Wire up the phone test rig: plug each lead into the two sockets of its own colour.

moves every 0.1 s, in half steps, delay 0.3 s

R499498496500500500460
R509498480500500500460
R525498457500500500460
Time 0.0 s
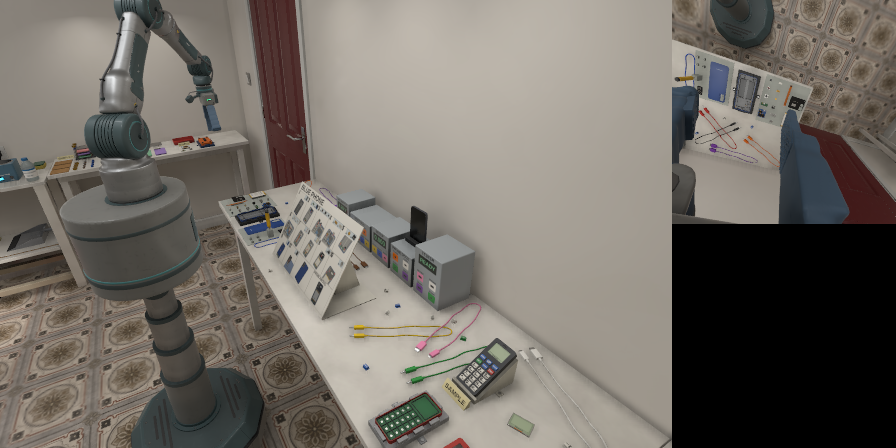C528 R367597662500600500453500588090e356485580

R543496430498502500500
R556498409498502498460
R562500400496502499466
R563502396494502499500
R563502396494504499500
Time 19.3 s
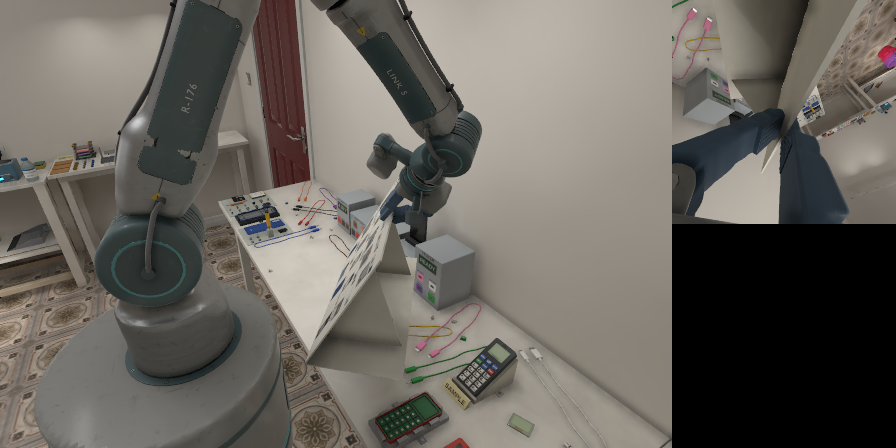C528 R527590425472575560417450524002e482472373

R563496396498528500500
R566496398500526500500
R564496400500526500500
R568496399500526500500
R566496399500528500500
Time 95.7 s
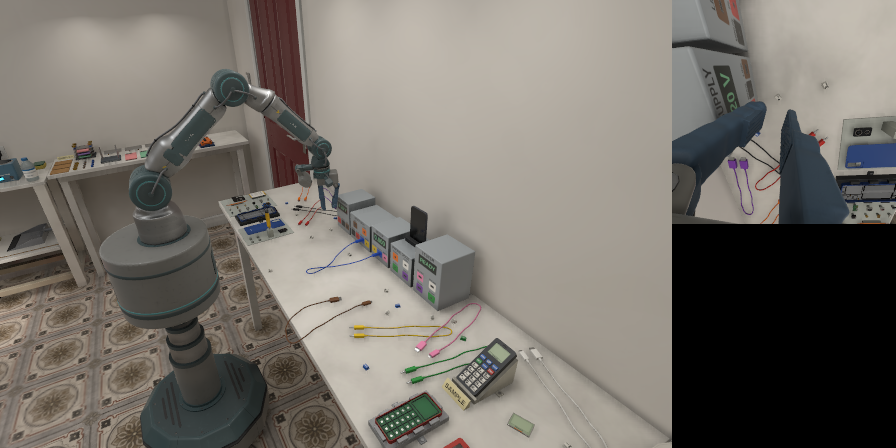C528 R484667602502600502401502487024e416542570

R447512604487442518500
R449516604485444519500
R448518602485446517500
R450524598484452515500
R451528594484456513500
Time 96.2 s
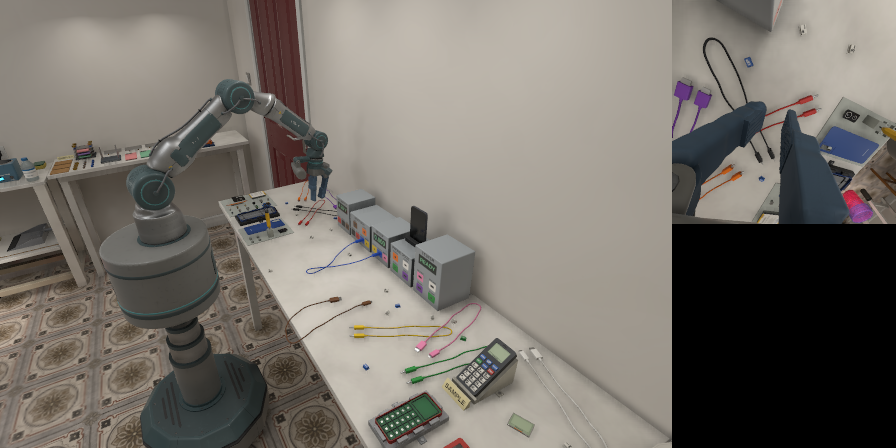C528 R472670629489599490422485439024e415553588

R455534581486464511500
R460538564489470508500
R472540537492480503500
R481538517496488503500
R490524504
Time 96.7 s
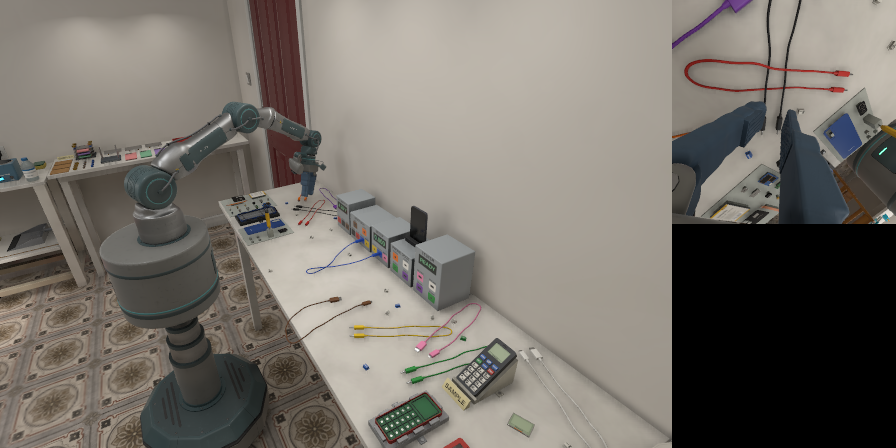C528 R460676654484594470456466417024e411575609

R496508499500498500500
hold
hold
hold
hold
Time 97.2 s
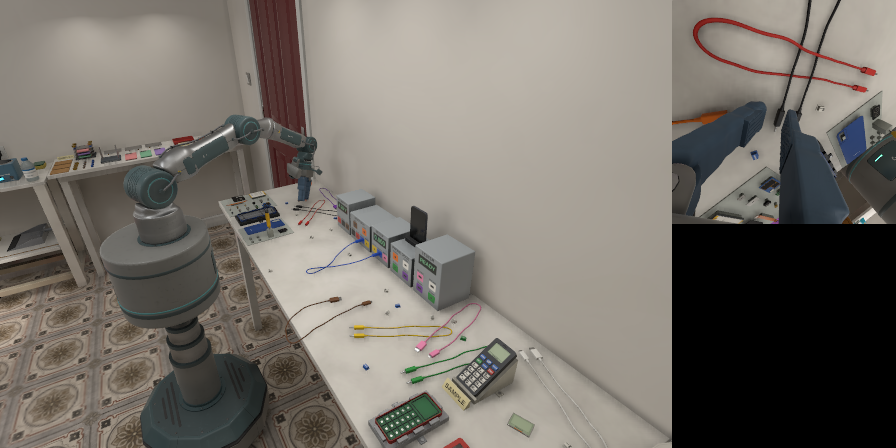C528 R456684660486592465466462414024e409586615

hold
R501498494
R501498492
hold
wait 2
R488514490500504500487
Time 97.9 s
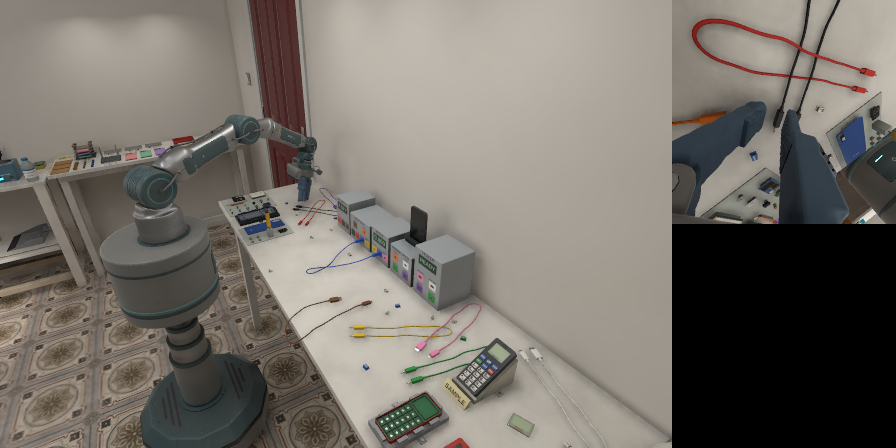C528 R456684659486592465466462414024e409586615

R479532483500506500500
R479536481
R488526488502502500500
R495518493
R497514492
R497512494
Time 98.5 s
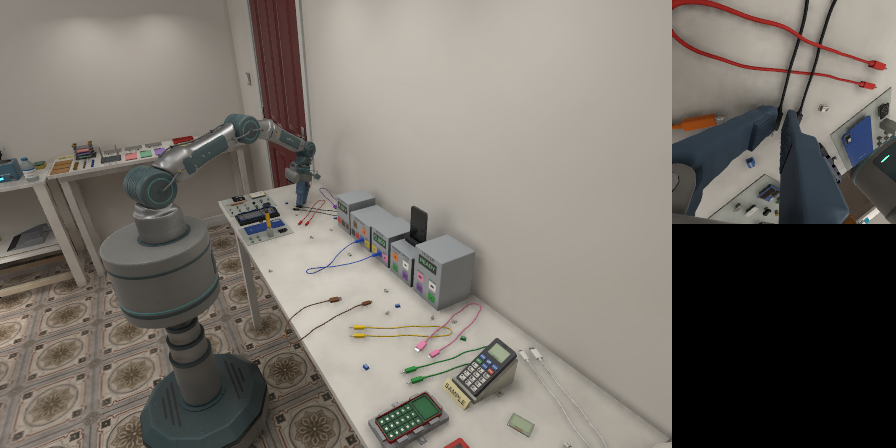C528 R453689658485592465463462415011e409585615

R497508496
hold
hold
R497508496500500500497
hold
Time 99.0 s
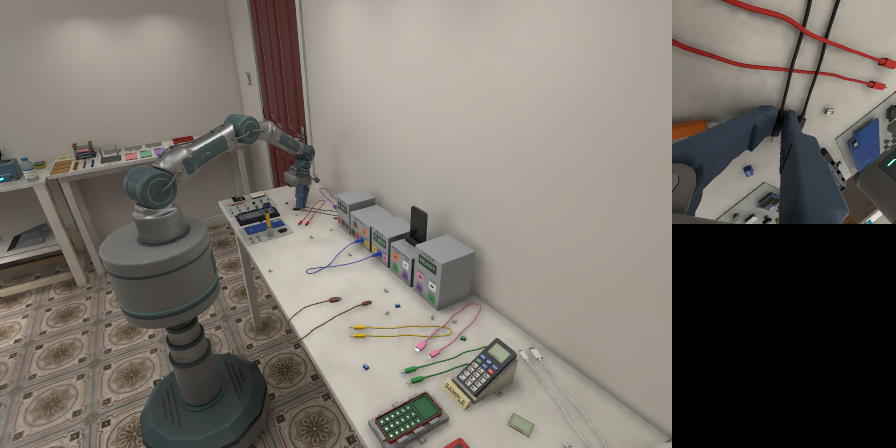C528 R452693657485593466463463415011e409585615

hold
hold
R497508496500500500497
hold
R497504496
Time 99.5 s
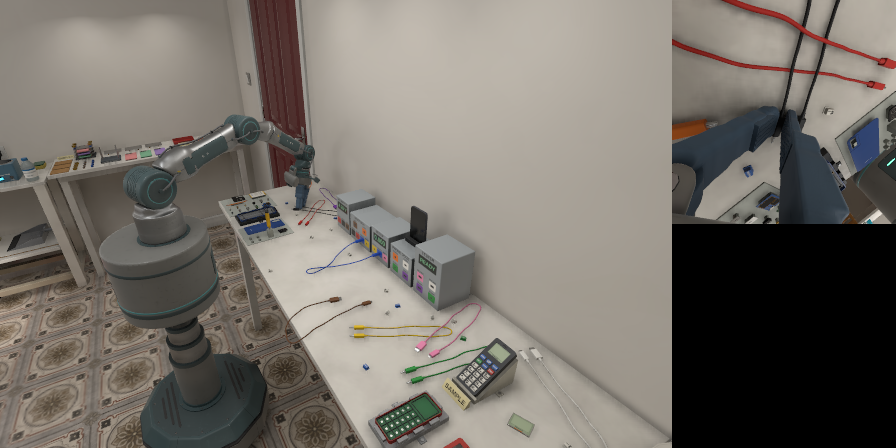C528 R452693657485593465463462415009e409586615

R497494496
R497480496
R497464496
R499460496
hold
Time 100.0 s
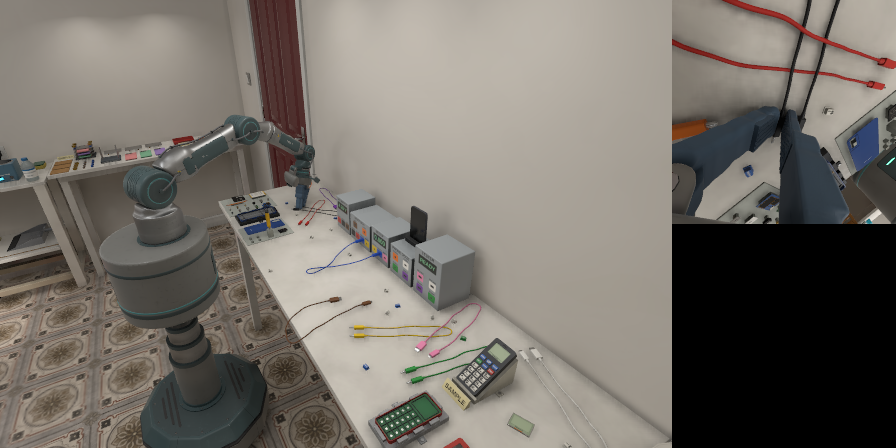C528 R452693657485592465463462415008e409586615

hold
hold
hold
R507470493
R518444489
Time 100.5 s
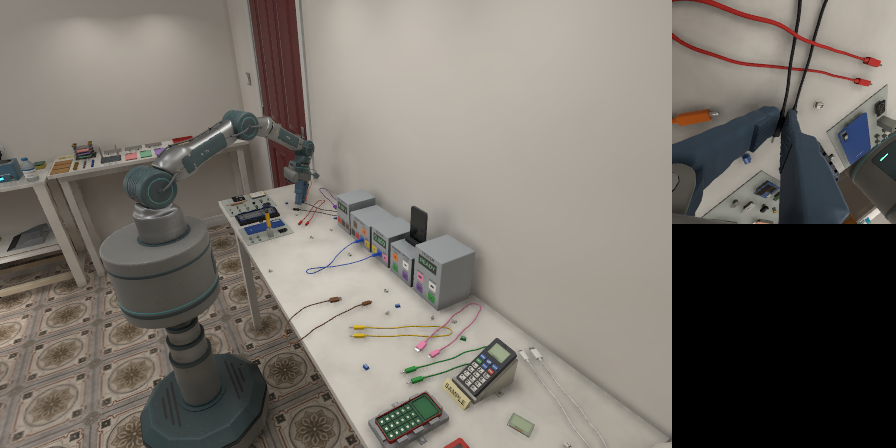C528 R452687656485593465463462415008e409582614

R532420482
R537414479
R543408477
R546408472
R549410467
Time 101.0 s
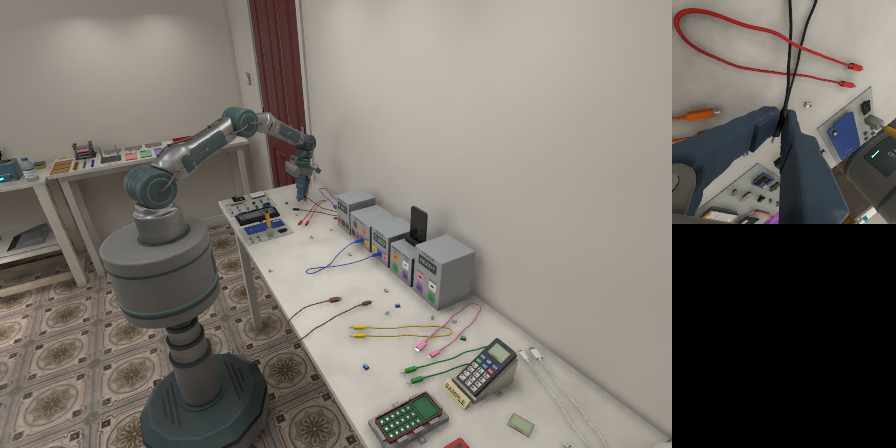C528 R455679655485593465463462415008e409577612

R552410469
R546412472
R540412475500500500500
R533416478
R527424481
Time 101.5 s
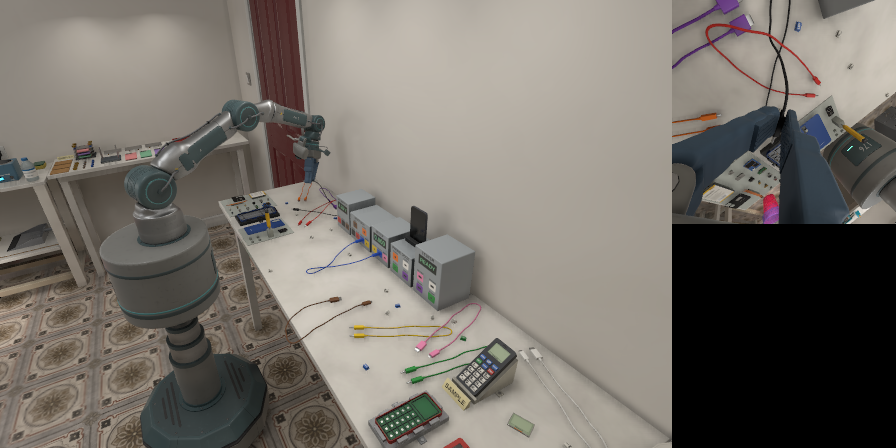C528 R468656649485593466463462415008e413571605

R520440484
R514452485
R507472491
hold
hold
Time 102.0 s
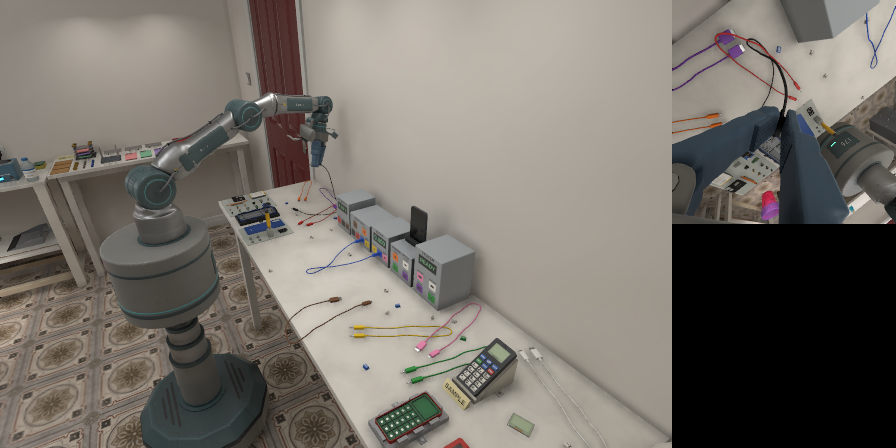C528 R476638645485593466463463415008e416570602

hold
hold
R497498494
hold
hold
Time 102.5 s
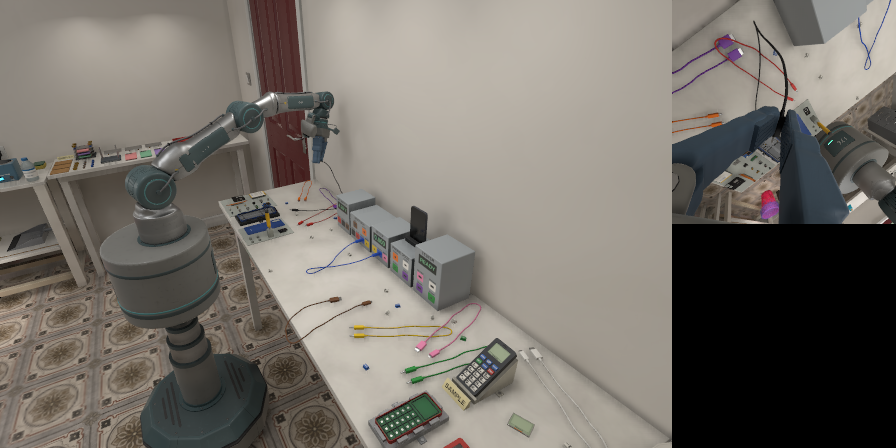C528 R477634644485593465463462415008e417571602

hold
hold
hold
hold
hold
